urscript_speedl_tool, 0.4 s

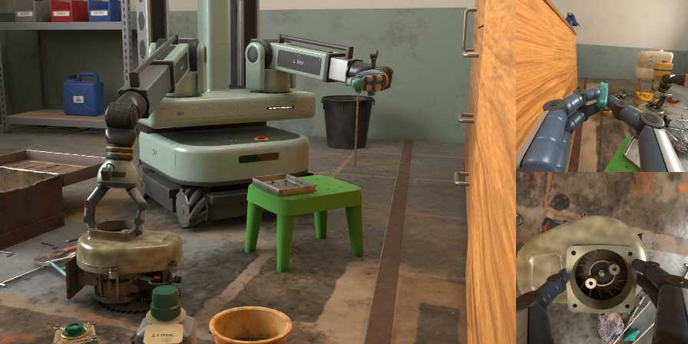R -318 414 1349, -6 97 -22, -99 -4 10, 86, tips 0 -54 145, 12 48 146, -12 52 146. L 269 117 1644, -38 0 -93, -93 0 38, 5, tips 0 13 145, 12 -10 145, -12 -8 146. Camera 585, 0 21 98, 100 0 0

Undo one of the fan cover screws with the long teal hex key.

speedl(in_tool([-0.009, -0.013, -0.001, -0.11, -0.01, 0.43]), a=5) # right
rq_move(113) # right
set_thumb([0.000, 0.000, 0.000]) # right
set_index([0.000, 0.000, 0.000]) # right
set_middle([0.000, 0.000, 0.000]) # right
speedl(in_tool([0.000, -0.001, 0.000, 0.00, 0.00, 0.00]), a=5) # left
rq_move(255) # left
set_thumb([0.000, 0.000, 0.000]) # left
set_index([0.000, 0.000, 0.000]) # left
set_middle([0.000, 0.000, 0.000]) # left
